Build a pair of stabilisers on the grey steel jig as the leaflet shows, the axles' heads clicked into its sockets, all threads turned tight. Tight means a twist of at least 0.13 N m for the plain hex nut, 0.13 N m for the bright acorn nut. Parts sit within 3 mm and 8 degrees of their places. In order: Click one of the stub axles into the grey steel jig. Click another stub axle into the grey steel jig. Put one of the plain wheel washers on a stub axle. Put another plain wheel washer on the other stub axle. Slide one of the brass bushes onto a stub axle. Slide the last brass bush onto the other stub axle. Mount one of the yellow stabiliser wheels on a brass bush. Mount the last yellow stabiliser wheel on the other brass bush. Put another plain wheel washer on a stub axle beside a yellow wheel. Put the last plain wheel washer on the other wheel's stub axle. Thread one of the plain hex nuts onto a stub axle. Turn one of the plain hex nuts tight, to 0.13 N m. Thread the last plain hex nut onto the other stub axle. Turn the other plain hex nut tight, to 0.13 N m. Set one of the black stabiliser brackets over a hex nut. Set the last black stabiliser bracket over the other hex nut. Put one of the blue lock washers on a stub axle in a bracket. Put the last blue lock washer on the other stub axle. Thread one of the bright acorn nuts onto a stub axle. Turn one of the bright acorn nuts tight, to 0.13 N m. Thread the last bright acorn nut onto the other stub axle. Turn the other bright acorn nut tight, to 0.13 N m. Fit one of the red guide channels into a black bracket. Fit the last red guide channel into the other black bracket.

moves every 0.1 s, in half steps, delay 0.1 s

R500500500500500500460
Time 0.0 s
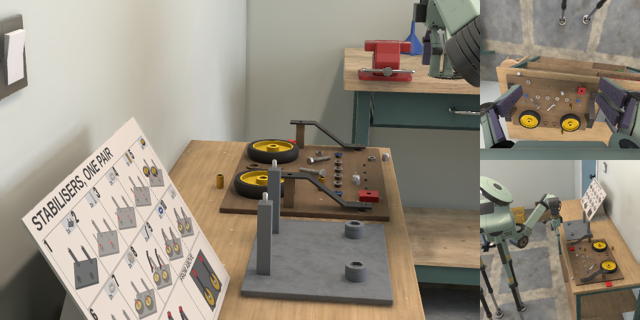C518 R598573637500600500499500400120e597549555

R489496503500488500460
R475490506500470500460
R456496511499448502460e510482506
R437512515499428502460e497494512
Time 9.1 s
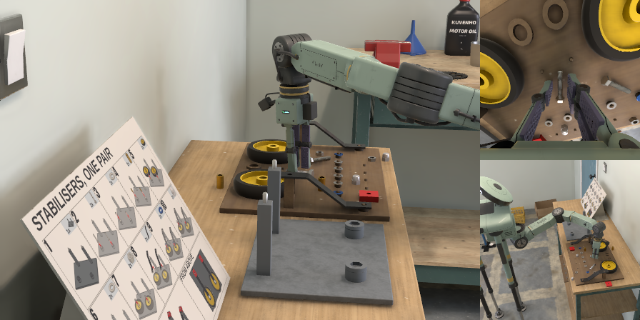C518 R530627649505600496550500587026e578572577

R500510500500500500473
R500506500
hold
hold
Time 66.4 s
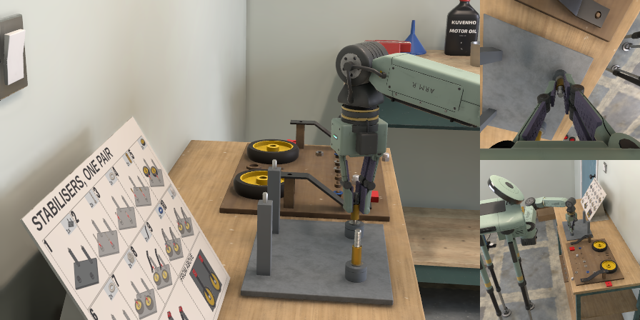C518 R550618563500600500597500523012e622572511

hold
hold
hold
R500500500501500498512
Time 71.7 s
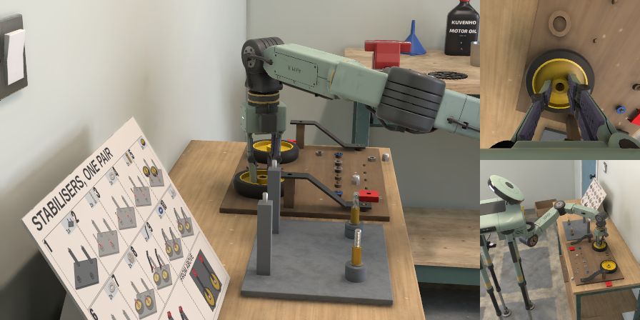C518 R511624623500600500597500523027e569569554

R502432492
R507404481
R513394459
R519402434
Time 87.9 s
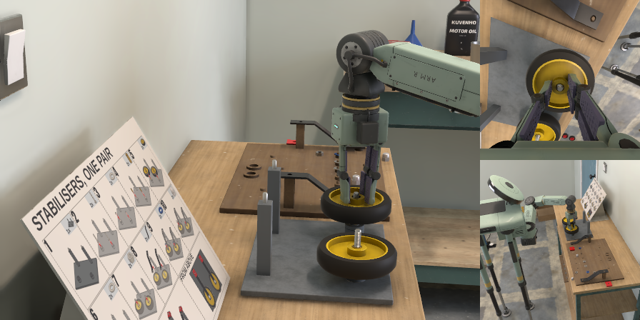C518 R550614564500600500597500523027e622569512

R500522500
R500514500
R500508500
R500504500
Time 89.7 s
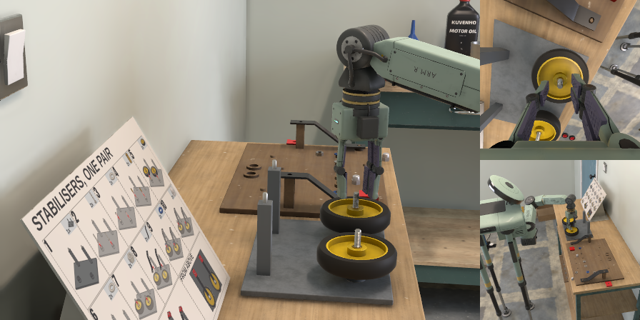C518 R550609564500600500597500523039e622568513

R506486621
R507500631
R510510633e415488551
R510516633e406500558
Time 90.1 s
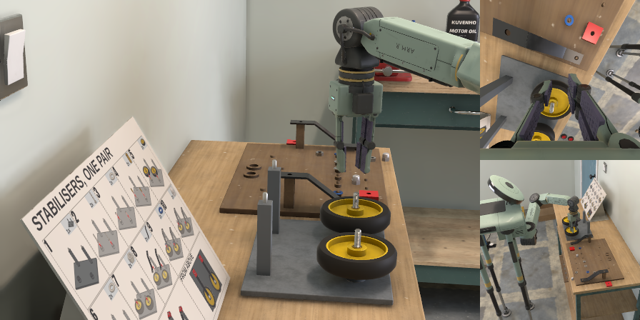C518 R551606587500600499597500523028e609560520

R508520633e397518566
R508522633e399516577
R508528636e409506587
R509530632e409520595
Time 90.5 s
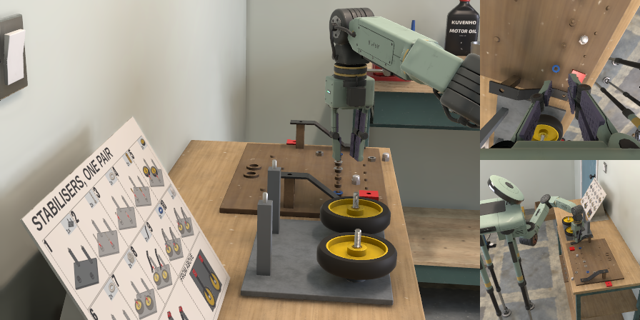C518 R552609616501600499597500523028e588562534

R507534631e415526601
R506542628e430518603
R505552606
R505554576
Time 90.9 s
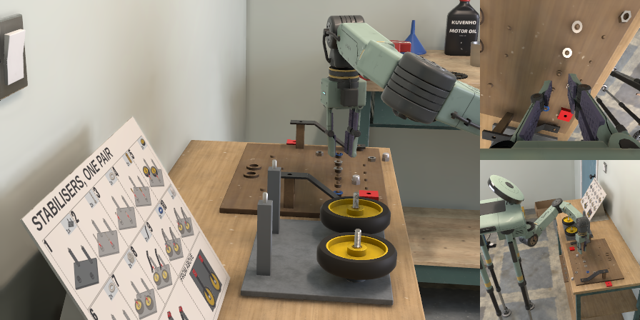C518 R553617643501600499597499523028e570564556

R502538539
R499520513
hold
hold
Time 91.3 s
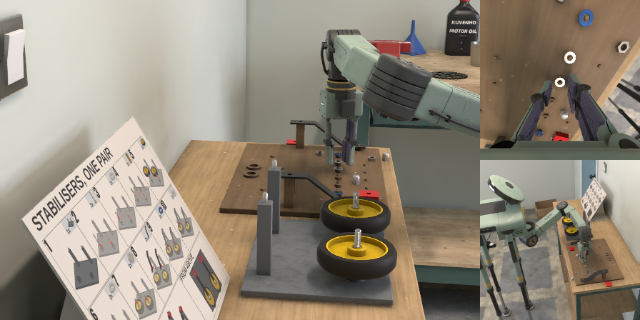C518 R554625654500600499597500523028e565567565

hold
hold
hold
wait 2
R500508500
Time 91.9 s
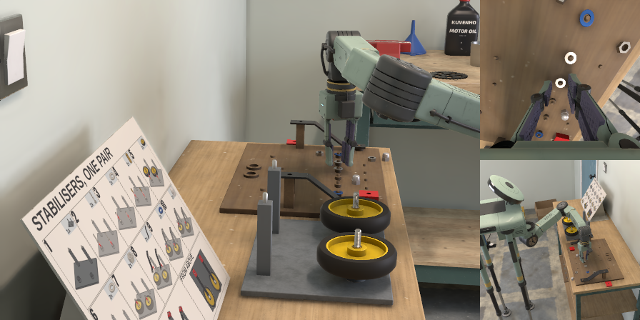C518 R553625654500600500597500523028e565567564

R501514498
R501514498
R500510500
R500510500
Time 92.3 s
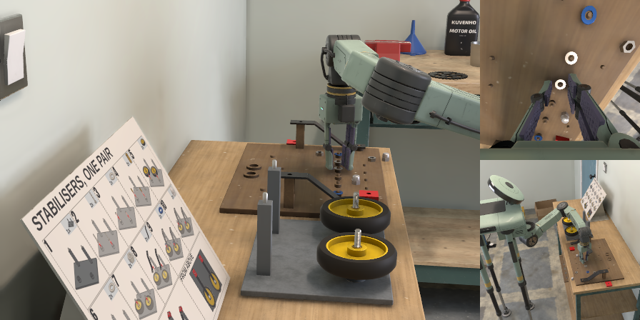C518 R554627654500600500597500523028e565568564

R500508500502500501485
R500506500
hold
hold
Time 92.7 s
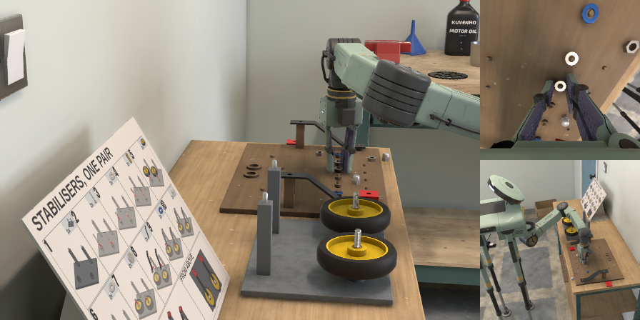C518 R554629654500600501597500523019e565569564

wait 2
R500500500500500500495
hold
R500498500
R500494500
R500490500
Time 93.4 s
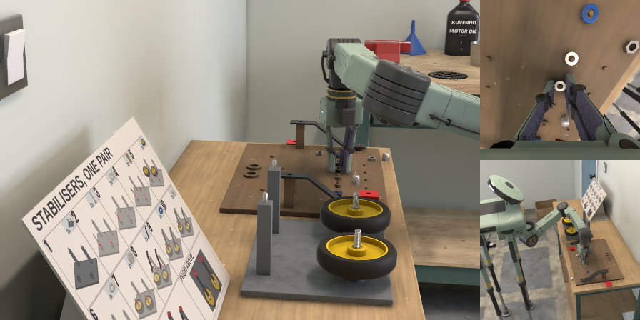C518 R554629654500600501597500523017e565569564

R500480500
R499470495
R496454467
R493442435
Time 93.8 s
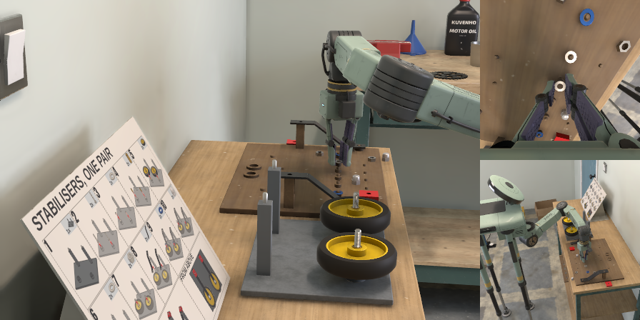C518 R554624653500600501597500523017e566567563

R492446406
R491458392
R490466386
R487470382
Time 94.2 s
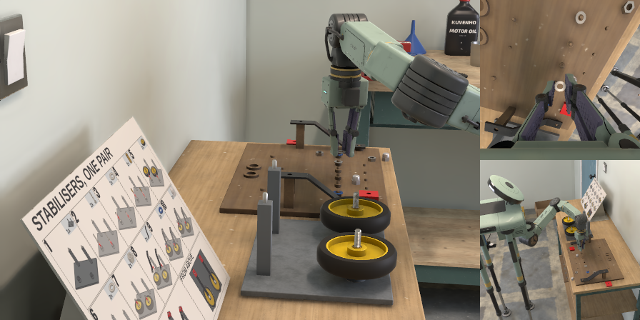C518 R552613632499600501597501523017e575564547

R488474378
R489476376
R490480379
R489482381e580494441
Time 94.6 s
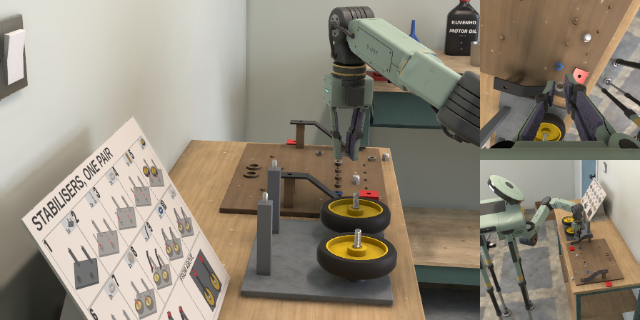C518 R551607607499600501597500523017e589568530

R488482378e583490448
R489482376e579496455
R489486381e578490464
R488486378e573492469
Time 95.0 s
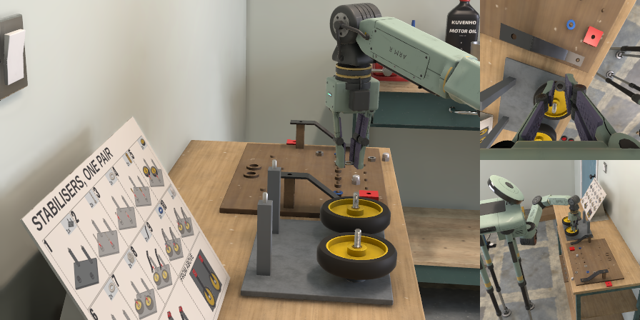C518 R549603581500600501597500523017e606568518

R490486379e560504475
R488490378e562490484
R487492380e554486488
R489492381497500501500
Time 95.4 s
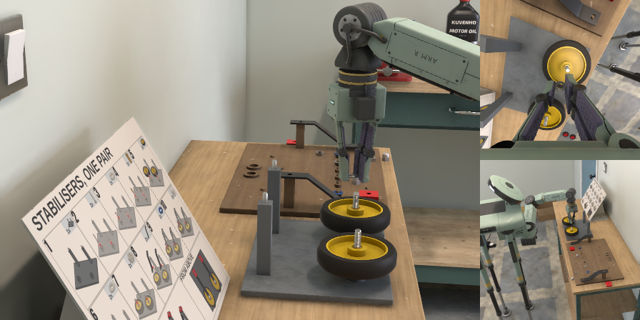C518 R547601555500600501597500523017e622567513

R488496378
R489502381e530490497
R489510395e528484501
R492516420
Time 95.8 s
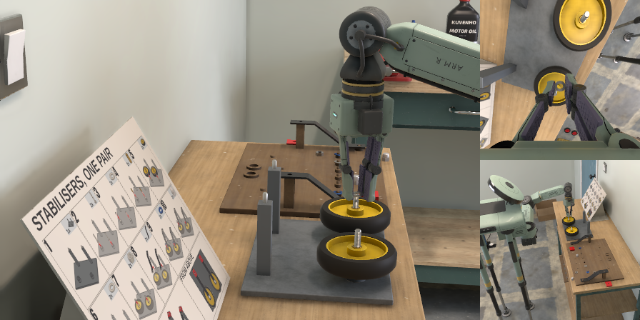C518 R546600529500600501597499523017e629567511

R494518456
R498514485
hold
R499502502
